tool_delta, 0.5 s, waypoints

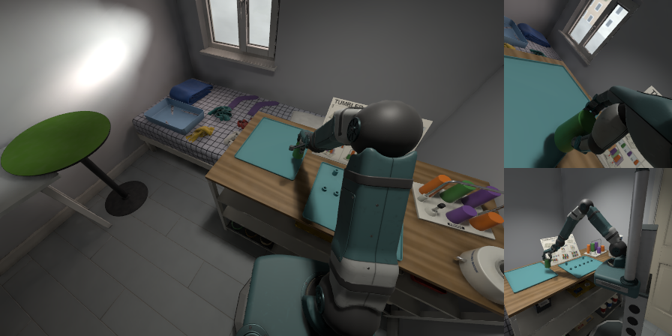R 237 645 624, 1 98 20, 11 -20 97, 43, tips 15 16 124, 24 75 125, 6 74 125. Base. Camera 765, 0 79 61, 100 0 0

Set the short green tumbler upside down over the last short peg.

R385450474500495522485t501511498i499495499m500496499 B500500500
